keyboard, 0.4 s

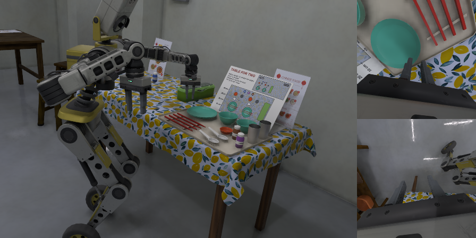R -119 399 1029, 8 100 -5, -80 10 59, 56. L 111 535 1640, 5 100 0, -100 5 7, 22. Base. Camera 646, 3 38 92, 100 -9 0

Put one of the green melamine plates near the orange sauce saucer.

L> f21 s1
